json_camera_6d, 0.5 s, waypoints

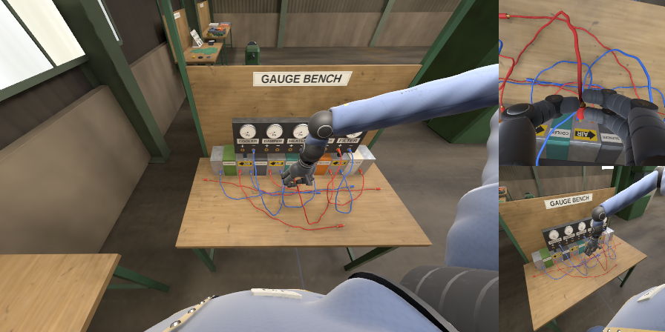R 223 83 814, -2 54 84, -100 6 -6, 3, tips 0 -14 158, 15 9 158, -15 14 160. Base. Camera 888, 0 -68 -73
{"arm": {"position": [0.223, 0.083, 0.814], "rotation": [0.086, 0.840, -0.536, -0.996, 0.063, -0.061], "gripper": 0.003, "thumb": [0.000, -0.014, 0.158], "index": [0.015, 0.009, 0.158], "middle": [-0.015, 0.014, 0.160]}, "base": [0.000, 0.000, 0.000]}

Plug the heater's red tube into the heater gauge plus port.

{"arm": {"position": [0.238, -0.039, 0.922], "rotation": [0.004, 0.847, -0.532, -1.000, 0.002, -0.005], "gripper": 0.000, "thumb": [0.000, -0.005, 0.152], "index": [0.015, 0.005, 0.156], "middle": [-0.015, 0.005, 0.155]}, "base": [0.000, 0.000, -0.001]}
